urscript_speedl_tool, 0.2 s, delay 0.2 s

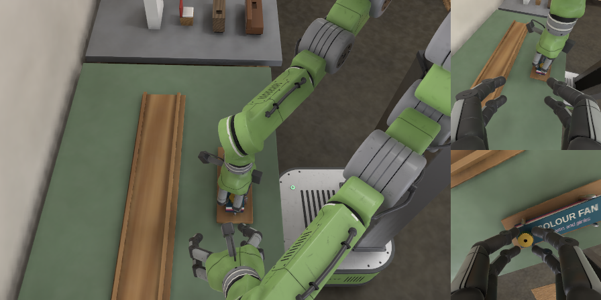R 46 864 434, 0 100 0, 36 0 93, 20, tips 18 -18 147, 18 18 147, -18 18 147, -18 -18 147. L 14 731 268, -18 70 69, 97 0 25, 67, tips 18 42 147, 18 -41 147, -18 -42 147, -18 42 146. Base. Camera 931, 2 84 55, 100 -3 0

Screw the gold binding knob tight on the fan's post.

speedl(in_tool([0.000, 0.000, 0.000, 0.00, 0.00, 0.00]), a=5) # right
rq_move(254) # right
set_thumb([-0.001, 0.025, 0.000]) # right
set_index([0.000, -0.024, 0.000]) # right
set_middle([0.000, -0.019, 0.000]) # right
set_ring([0.000, 0.019, 0.000]) # right
speedl(in_tool([0.000, 0.000, 0.000, 0.00, 0.00, 0.00]), a=5) # left
rq_move(118) # left
set_thumb([0.000, 0.000, 0.000]) # left
set_index([0.000, 0.000, 0.000]) # left
set_middle([0.000, 0.000, 0.000]) # left
set_ring([0.000, 0.000, 0.000]) # left
set_base([0.000, 0.000, 0.00])
